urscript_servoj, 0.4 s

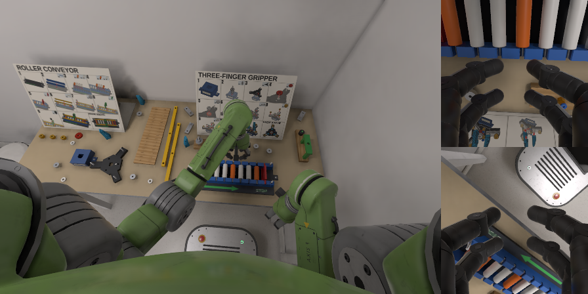R joints -7 -63 49 128 118 151 -9, 216 -180 161, 0 0 -100, -70 72 0, 26, tips 18 -21 146, 18 21 147, -18 21 146, -18 -21 146. L joints -31 -10 58 58 50 -130 -12, 445 -32 113, 0 -6 -100, 1 100 -6, 22, tips 18 19 147, 18 -19 147, -18 -19 147, -18 19 147. Torso joints 763. Base. Camera 95 5 811, 47 4 -88, 8 -100 0
servoj([-0.1223, -1.1076, 0.8569, 2.2370, 2.0567, 2.6280, -0.1635]) # right
rq_move(202) # right
set_thumb([0.018, -0.021, 0.146]) # right
set_index([0.018, 0.021, 0.147]) # right
set_middle([-0.018, 0.021, 0.146]) # right
set_ring([-0.018, -0.021, 0.146]) # right
servoj([-0.5337, -0.1794, 1.0087, 1.0112, 0.8748, -2.2738, -0.2102]) # left
rq_move(210) # left
set_thumb([0.018, 0.019, 0.147]) # left
set_index([0.018, -0.019, 0.147]) # left
set_middle([-0.018, -0.019, 0.147]) # left
set_ring([-0.018, 0.019, 0.147]) # left
set_torso([0.763])
set_base([0.000, 0.000, 0.0000])

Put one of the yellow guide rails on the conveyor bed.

servoj([-0.1255, -1.1194, 0.8773, 2.2331, 2.0448, 2.6402, -0.1713]) # right
rq_move(203) # right
set_middle([-0.018, 0.020, 0.146]) # right
set_ring([-0.018, -0.020, 0.146]) # right
servoj([-0.2218, -0.1867, 1.0176, 1.0456, 0.9717, -2.3460, -0.4488]) # left
rq_move(209) # left
set_middle([-0.018, -0.020, 0.147]) # left
set_ring([-0.018, 0.019, 0.146]) # left
set_torso([0.760])
set_base([0.000, 0.000, 0.0001])
